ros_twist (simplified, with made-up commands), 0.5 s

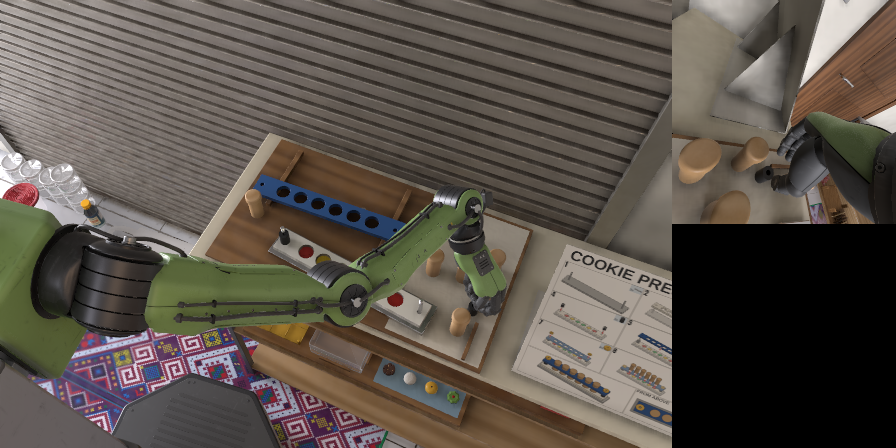R 398 -629 82, -8 7 -99, -61 -79 0, 30, tips 14 25 124, 23 69 126, 6 69 125, -10 40 66. Base. Camera -167 -565 1210, 49 19 -85, 30 -95 -4

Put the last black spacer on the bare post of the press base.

twist: {linear: {x: 0.000, y: 0.000, z: -0.024}, angular: {x: 0.00, y: 0.00, z: 0.10}}
gripper: {position: 0.029}
thumb: {thumb_x: 0.000, thumb_y: 0.000, thumb_z: 0.000}
index: {index_x: 0.000, index_y: 0.000, index_z: 0.000}
middle: {middle_x: 0.000, middle_y: 0.000, middle_z: 0.000}
ring: {ring_x: 0.000, ring_y: 0.000, ring_z: 0.000}
cmd_vel: {linear: {x: 0.000, y: 0.000}, angular: {z: 0.000}}
